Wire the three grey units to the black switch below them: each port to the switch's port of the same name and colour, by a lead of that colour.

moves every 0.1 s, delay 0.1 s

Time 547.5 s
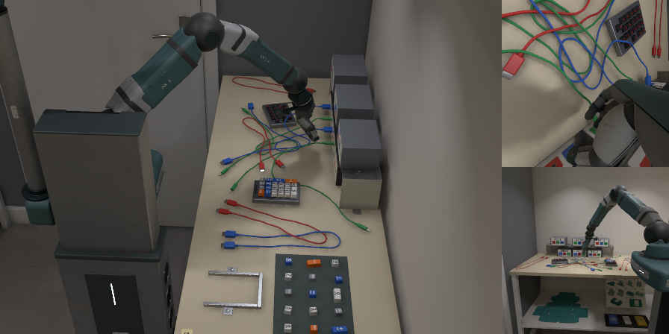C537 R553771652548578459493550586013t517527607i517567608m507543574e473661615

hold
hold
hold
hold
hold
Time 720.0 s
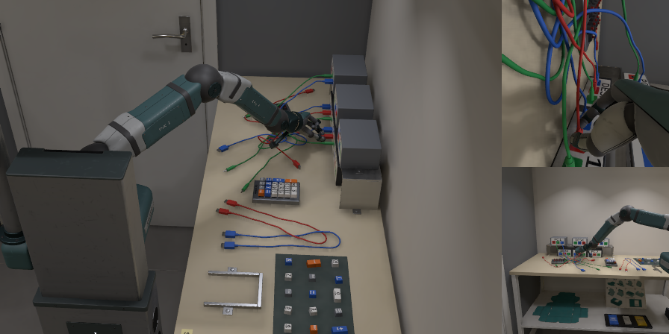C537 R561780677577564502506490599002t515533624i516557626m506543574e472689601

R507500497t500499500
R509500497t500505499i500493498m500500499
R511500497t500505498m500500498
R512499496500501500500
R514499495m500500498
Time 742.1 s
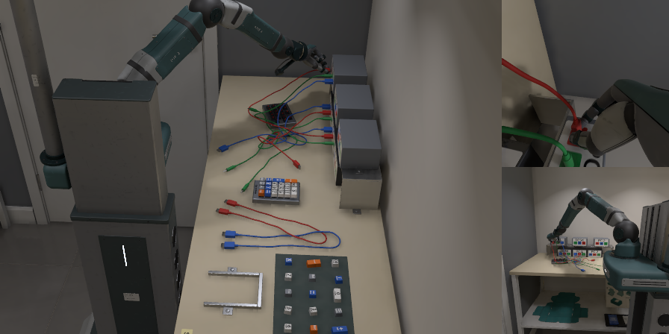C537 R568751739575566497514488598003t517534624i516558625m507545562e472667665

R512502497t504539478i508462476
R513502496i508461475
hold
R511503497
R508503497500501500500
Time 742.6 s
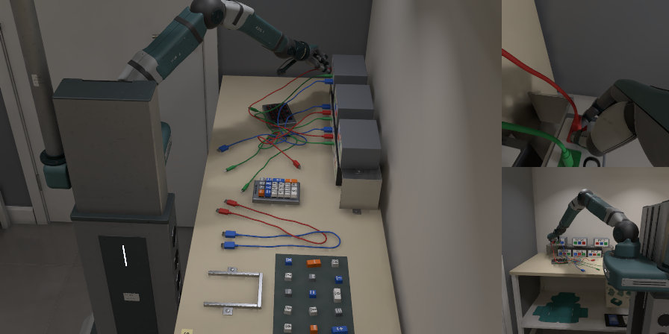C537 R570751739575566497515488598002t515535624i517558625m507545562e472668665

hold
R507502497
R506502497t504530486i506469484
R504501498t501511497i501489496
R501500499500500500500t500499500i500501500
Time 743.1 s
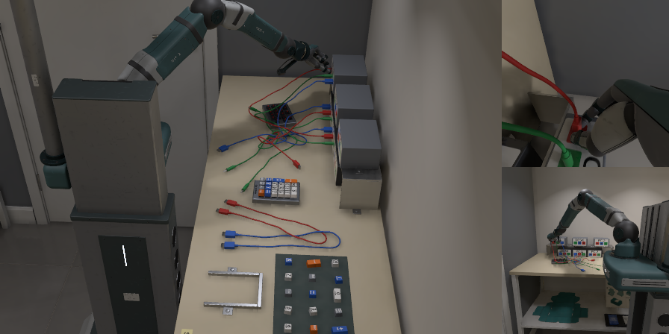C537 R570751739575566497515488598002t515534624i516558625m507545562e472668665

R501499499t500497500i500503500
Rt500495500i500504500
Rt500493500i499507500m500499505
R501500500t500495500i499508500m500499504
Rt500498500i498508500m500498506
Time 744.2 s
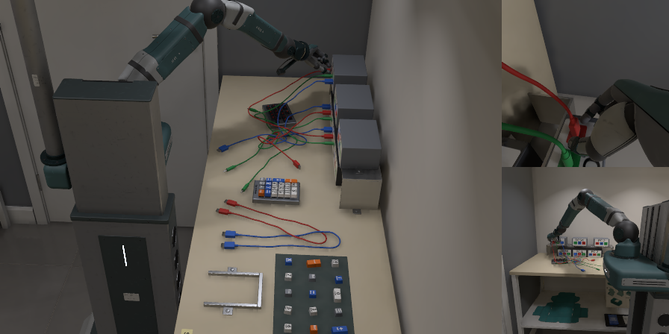C537 R569751739575566497515488598013t515527624i515568625m507542571e472668665

R488502500i500499500
R486502501500499500500i501496500m499501501
R487502501500499500500
R488502500500499500500m500501501
Ri500498500m500501501
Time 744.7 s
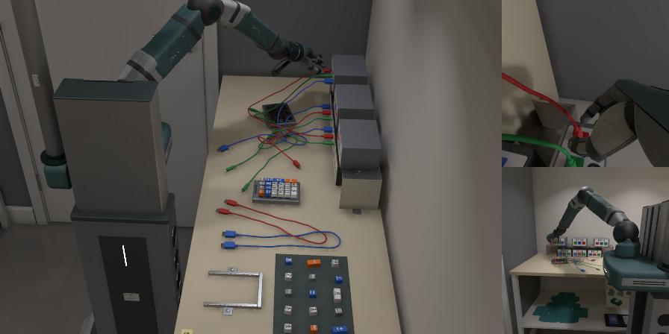C537 R564752739575566498513487598014t515527624i515568626m506543573e470665665

R497500500m500501501
hold
hold
R499501500t500503501i500494500
R499503500
Rt500504500i500493499
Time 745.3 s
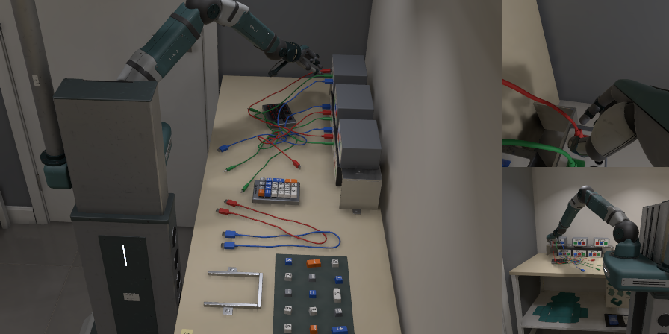C537 R562752739575566499512487598012t515527624i515566626m506544574e469664665

Rt500505500i501493500
R503498500t500506500
R507497499t500505500
R509497499500501500500t500505500
R509497498t500506498i501493498
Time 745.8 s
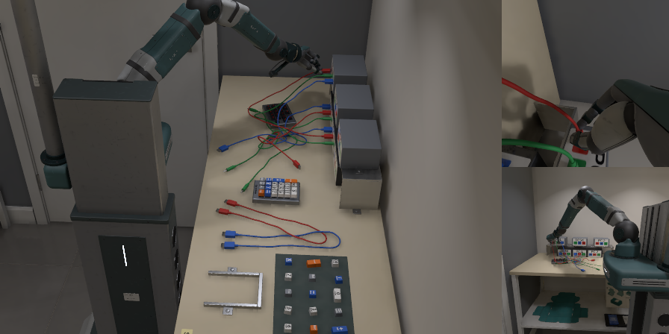C537 R563752739575566499513488598001t516534625i516556626m506544574e470665665

R510498497t500507497i501492497m500500498
R511499497500501499500t500508497i501491497m500500497
R513499497t500510497m500500497
R514499497501502500500t500512497i501492498m500500497
R513499498t497514497i501490497m500500497
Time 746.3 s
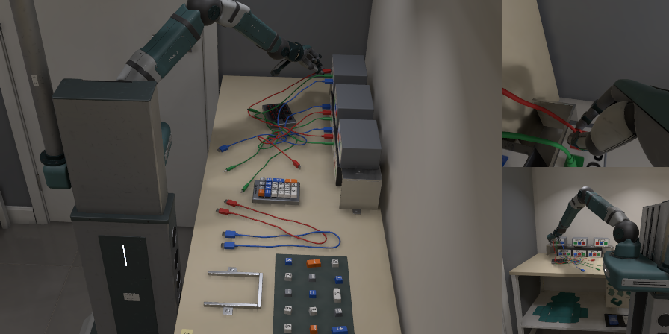C537 R565752738575566498514488598003t519531625i517555626m506544571e470665665

R514500499t496515496i501488496
Rt496516495i501486495
Rt496517495m500500498
Rt496518495i503484494
Rt496519494i503483493m500501498
R511501499m500500498
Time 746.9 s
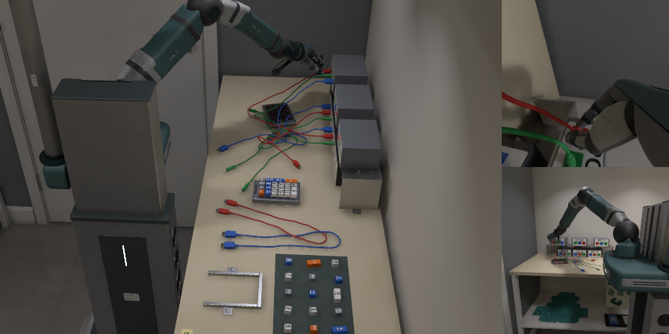C537 R566751738574567497515488598003t522531625i518556626m506544567e471666665

R506501500t494514496i500489495m500500501
R501500500500499498500t494503498i500501498m500501503
R501500500t494496499i499509499m500499507
Rt494494500i499510500m500499505
Rt494494500i499509500m500499504
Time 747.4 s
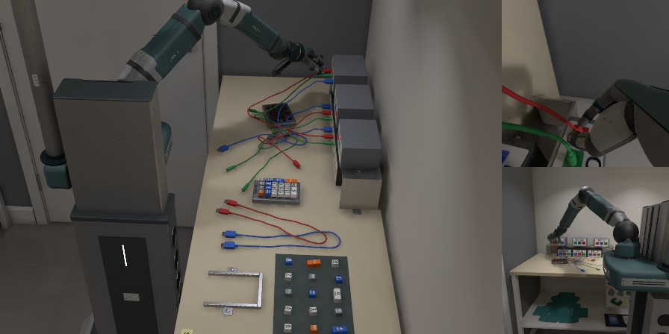C537 R566751737575566497514488598009t517529624i516564625m506543572e470665664

R499500502i499505500m500500502
R498500502i500501500
R498500501500500500500i500499500
Rt501500500
R500499500
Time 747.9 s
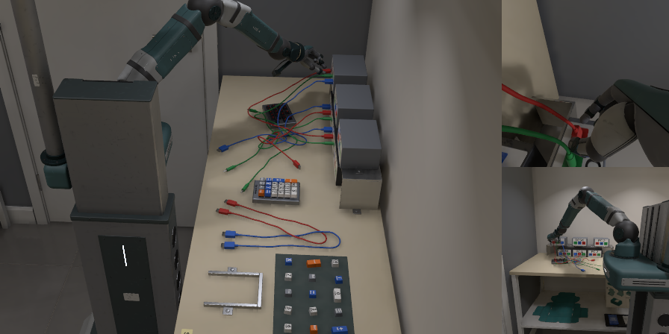C537 R565752738575566498514488598014t514526624i515568625m506543574e470665665

R500498500i500499500
R497493499t501505499i501495499m500500499
R491487499500499500500t500502500i500497500m499500500
R484479500t500499500i499501500m500500501
R480476501500498500500t500497501m500500501
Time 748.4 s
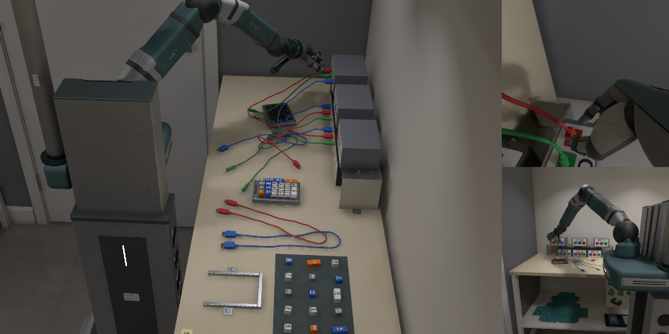C537 R562746738576566499512487598011t515529624i516565625m506543574e467661663

R481478501500498500500
R484484500i500501500
R491491500
hold
hold
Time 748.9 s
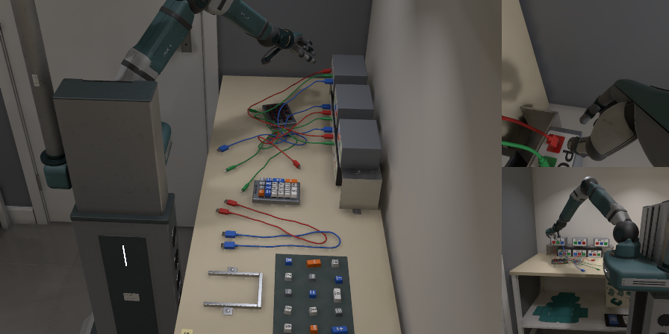C537 R555739738575566501510487599014t515526624i515567625m506543574e462655661

R500500500500500500500
R501501500t500504500i500497500
R504508499500501500500t501511498i501491498m500500499
R509516497t500503500i500497500m500501500
R513523496500502500500t501512497i502490497m500500499
R513526497500502500500t499497501i499503501m500500501
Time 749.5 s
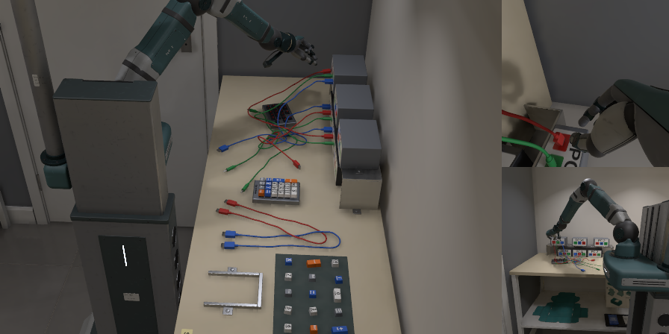C537 R558744738575566500511487599005t516532624i516562625m506544574e464657662

R511525498i499503501
R508518499500501500500
R504510499
hold
hold
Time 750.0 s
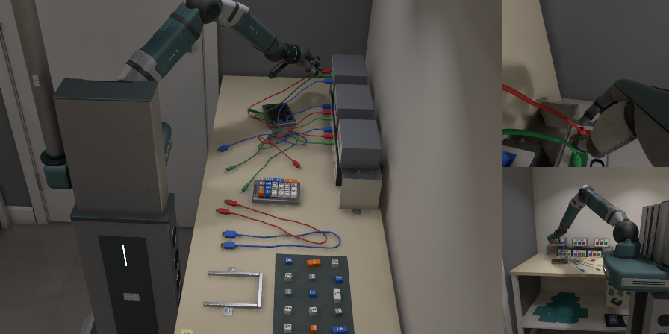C537 R562753737575566498513487598008t515530624i515563625m506544575e469664664

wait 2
R500499500t500506500i500496500
R500498501
Rt500506500i500495500
Rt500504500i500495500
R500499502t501508498i501492498m500500499
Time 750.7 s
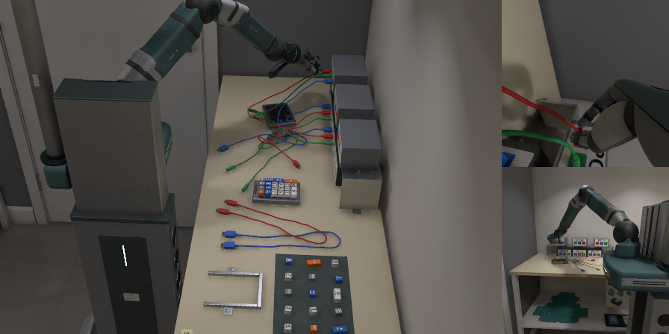C537 R562752737575566498513487598001t515536625i516559626m506544575e469663664

R501499505t503522491i504479491m500500497
R501499507500499500500t502521492i503482492
R501500506t501516494i502485494m500500497
Rt501516494i502484493m500500497
R501499501t501517494i503483493m500500497
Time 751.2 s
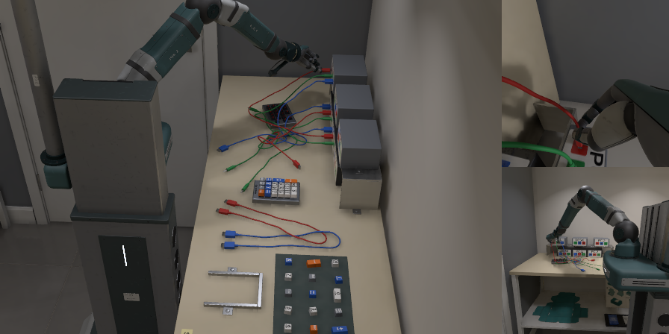C537 R562752740575566499512487598000t515540624i516556625m506544571e469664665

Rt502518493i504482492m500500497
Ri504481492m500500497
Rt501518492m500500497
Rt498511496i494490496m500500497
Rm500500497
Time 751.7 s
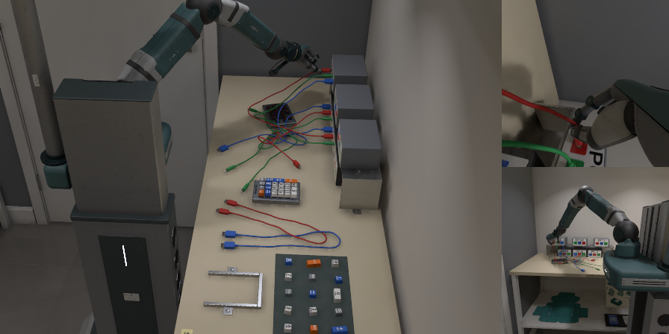C537 R562752739575566499512487598000t518542623i526552624m506544566e469664665

Rt499511496i493492496m500500497
Rt503511496i499489495m500501498
R503500499t504510497i500490496m500501498
Rt504509497i500491497
hold
R504499498t504508497i500492497
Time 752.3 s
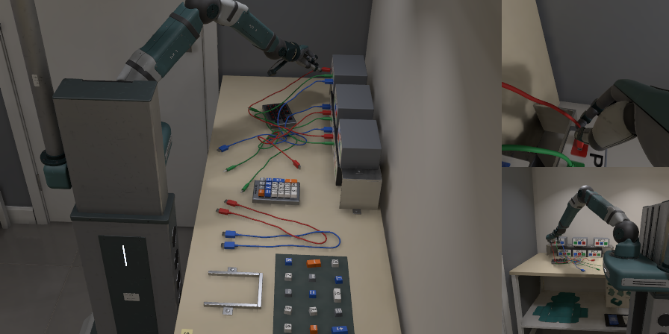C537 R561752740575566499512488598000t512542623i518554625m506545563e469664665

R505499496t504506498i500494498
R507500496500501499500t503505499i499495498
R508500498t504505499
R507501499i500495498m500500501
Ri500496499
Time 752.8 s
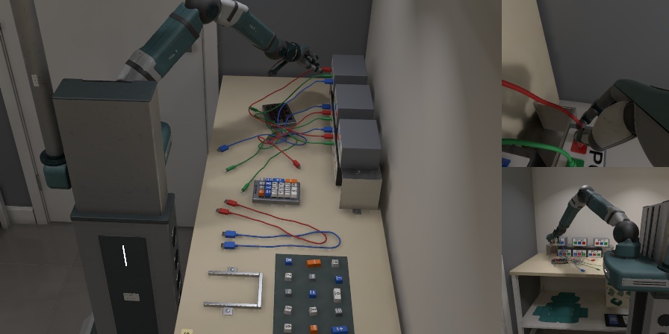C537 R562752739575566499512488598000t513539624i517553624m506545562e469664665

hold
hold
R507501499
R508501499t502506498i500498499m500500501
R510501499t502505499i500499500m500500502
R511501498t501505499i499500500m500499503
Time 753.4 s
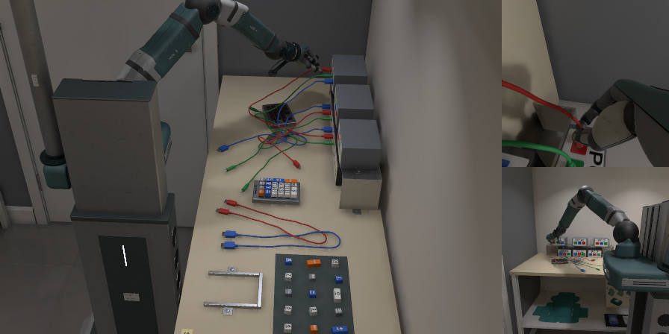C537 R562752739575566499512488598000t514538624i517552624m506545563e469664665

R511501498t501507498i500499500
hold
Rt500506498i499501501
R510501497i499502501m500500501
Rm500500502
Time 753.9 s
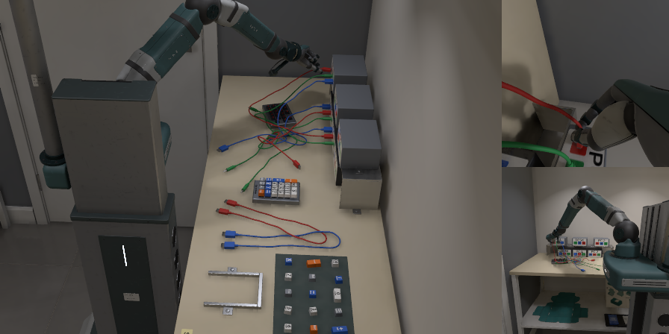C537 R562752740575566499512488598000t515537625i518551624m506544566e469665665

R508501497t500505499i499503501
R505500497m500500502
R502500499m500500502
R499499500500500500500
Ri499502501m500500502
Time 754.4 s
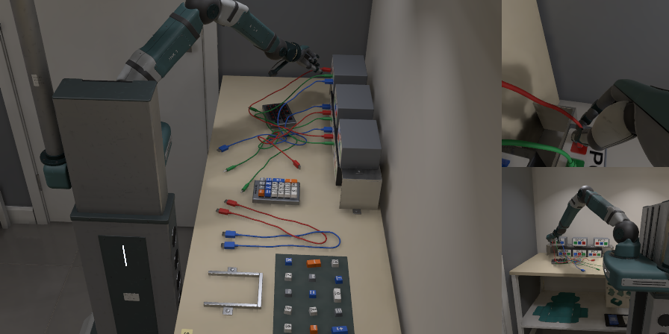C537 R562752739575566499512488598000t515538625i517552624m506544569e469664665

R501499500500500500500
R500500501
Rm500500501
Rt500502499
Rt500500499i499503500m500500501
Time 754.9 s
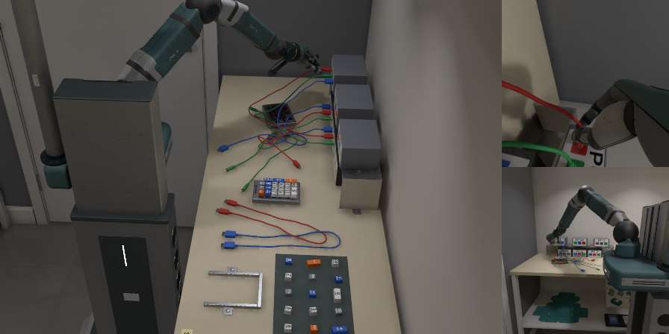C537 R562752739575566499512488598000t515539625i516554625m506544571e469664665

Rt500495500i499507501m500500502
R500499500t500492500i499509500m500500502
R500499500t500492500m500500502
R501500499
Rt500498500
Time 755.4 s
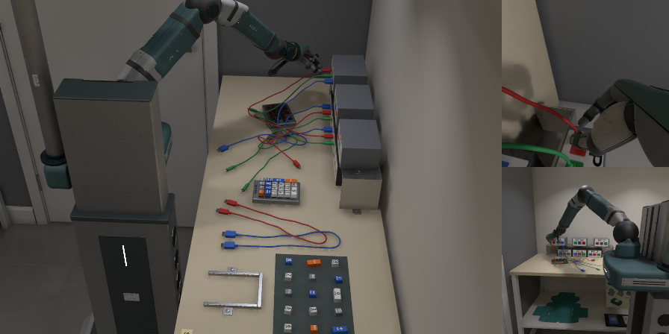C537 R562752740575566499512487598006t515532625i515562625m506544573e469664665

hold
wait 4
Rt500506500i500496500
R500501500
Rt500506500i500496500
Rt500501500i500499500
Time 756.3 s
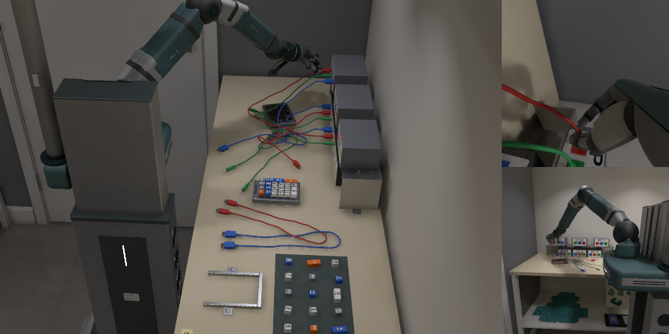C537 R562752739575566499512488598003t515534625i516560625m506544574e469664665

Rt501511497i502490497m500500499
Rt503522491i504479491m500500497
Rt503529486i505473486
Rt502520491i503481491m500500497
R500500500t502520491m500500497
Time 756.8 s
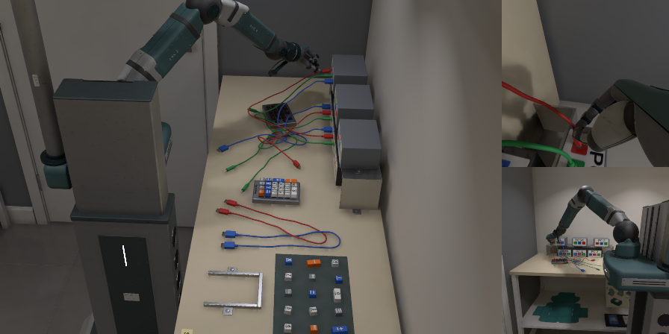C537 R562752739575566499512488598000t516542623i518551623m506544571e469664665

R500500500i502484492m500500497
Rt503514494i502488495m500500497
Rt501496501i498507502m500500505
Rt501493502i497509502
Rt501488502i498512502
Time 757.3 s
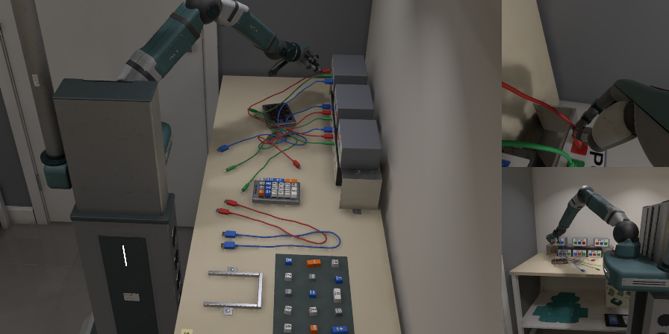C537 R562752739575566499512488598000t515540623i517556624m507544572e469664665

Rt500486501i498512501
hold
hold
hold
hold
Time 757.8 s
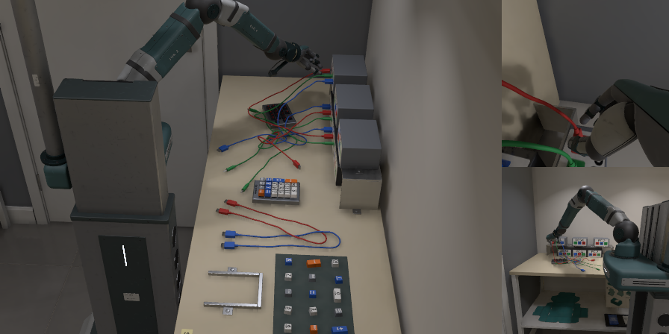C537 R562752739575566499512488598014t515527624i515567625m507544574e469664665

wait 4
R504501500
R509501500500501500500
R512501500
R511501500500501500500
R507501500
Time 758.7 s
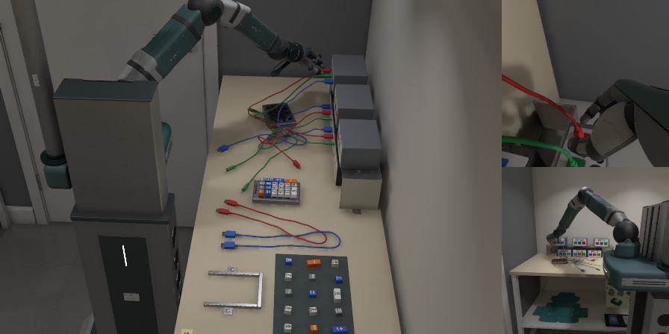C537 R566753739575566498513488598014t515526624i515567625m507544574e471667665

hold
hold
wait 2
Rt500505500i500495500
hold
Ri501495500
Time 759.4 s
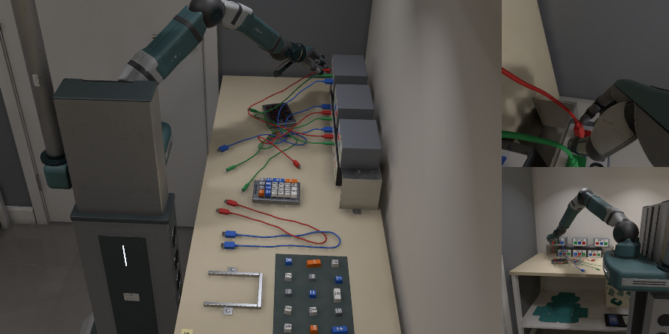C537 R567753739575566498514488598013t515527624i515567625m507544574e471667666

Rt500504500i501495500
Rt500503500i501495500
Rt500504500i500495500
Rt500504499i500495499
Rt501513496i502486495m500500498
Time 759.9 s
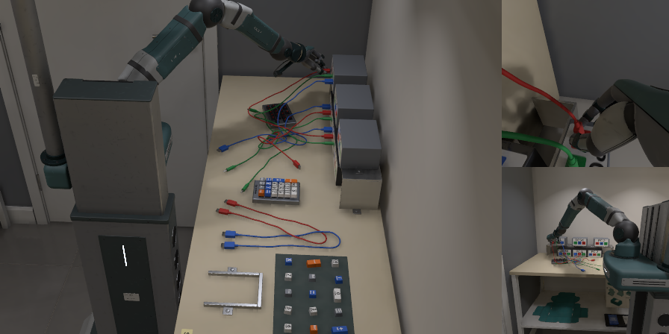C537 R567753739575566498514488598005t515532624i516560626m507544574e471667666

R500500500t502522491i504478490m500500497
Rt503525490i505476489m500500497
Rt503526490i505475489m500500497
Rm500500497
Rm500500497
R500498499m500500497
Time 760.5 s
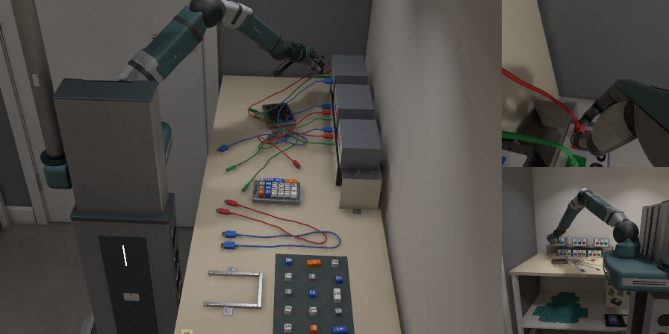C537 R567753739575566498514488598003t515534624i516558625m507544569e471667666

R500496499
Rm500500497
hold
hold
Rm500500497
Rt506537481i508464479m500500498
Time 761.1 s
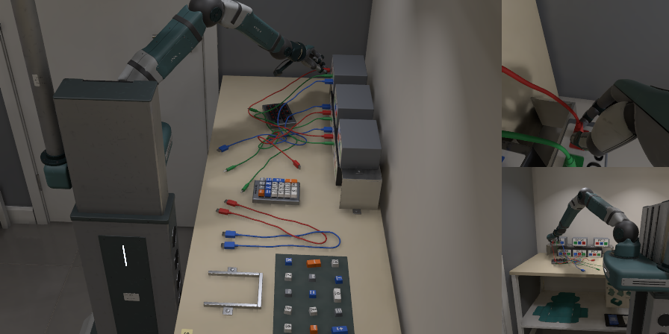C537 R567752739575566498514488598003t515534624i516559625m507544565e471666665

Rt508546472i511456469
Rt508546471i511455468
Rt508547470i511454466
R501499499t507546471m500501499
R502499499
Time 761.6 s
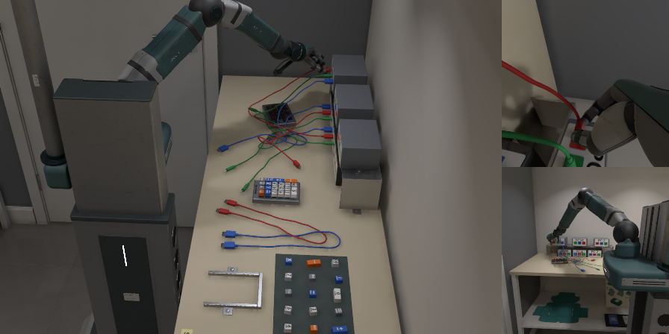C537 R566752739575566498514488598001t516537623i516560626m507545563e471666665

R504499499t507543473i512451465
R505499499501501500500
R507499499
R507500499t504541474i512449464
R507500498
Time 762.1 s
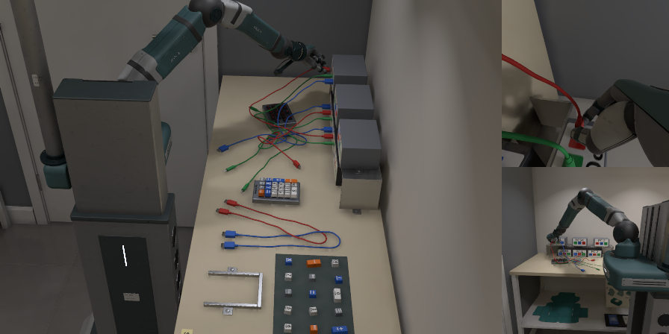C537 R567752739575566498514487598000t519539623i515562626m507545562e471667665

R507500498
hold
R507499498t502539475i512448462
hold
Rt500534480i510453470
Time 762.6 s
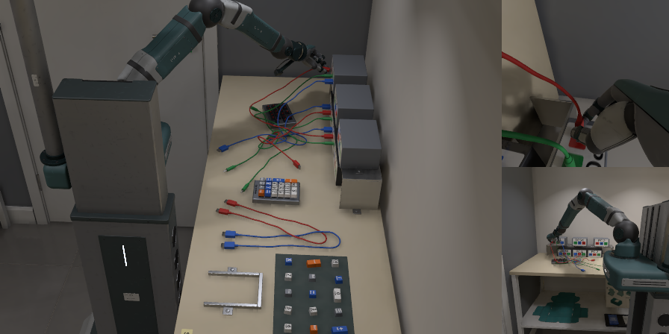C537 R567752739575566497514488598000t519540622i516563626m507545562e471667665

R505500498t499530484i509455475
R503500497t498528486i508458477
R502500497t498526488i508459479
R502500497t498524489i507460480
R502500497i507462481
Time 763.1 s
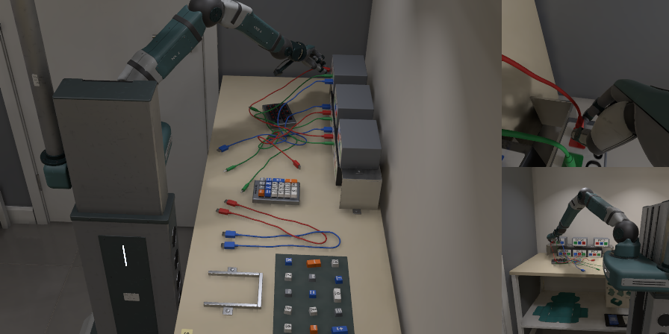C537 R567752739575566498514487598001t517538623i516562626m507545562e471667665

hold
R503500497t501529487i506466482
hold
Rt503529487i506468483
hold
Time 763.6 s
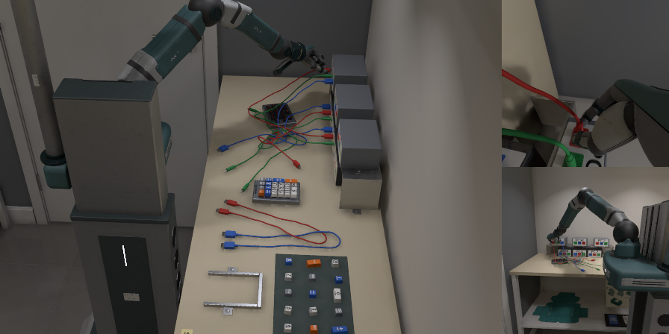C537 R567752739575566498514487598002t513535624i516559626m507545562e471666665

R504500498t505534483i507463478
R505501498t505536482i507462477
R506501497
R506501497i507462477
hold
R506501498
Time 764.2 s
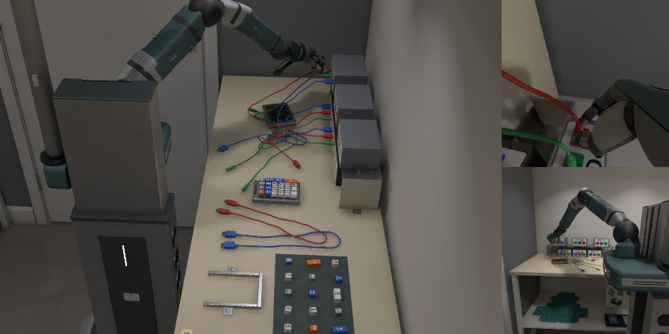C537 R567752739575566498514487598002t514535624i517558625m507545562e471666665

hold
Rt506536481
hold
R506500498
R507500497
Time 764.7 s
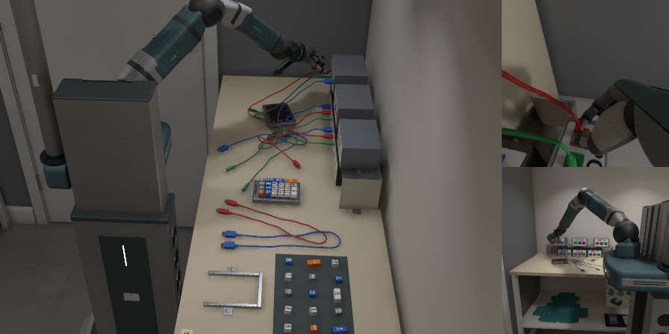C537 R567752739575566498514487598002t514535624i517558625m507545562e471667665

R508501497
R508501497500501500500
hold
hold
hold
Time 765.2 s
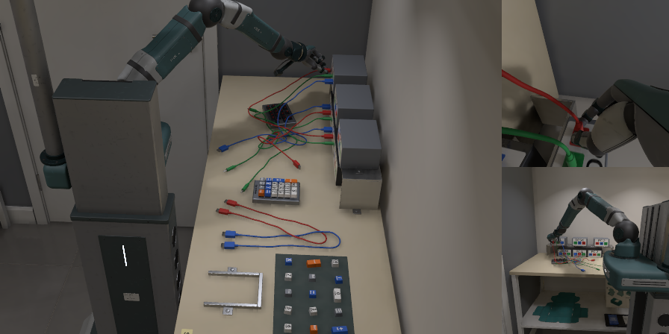C537 R567752739575566497515487598002t514535624i517558625m507545562e471667665

R508501497
R509501497
R510501496
Rt506537481i507463478
hold
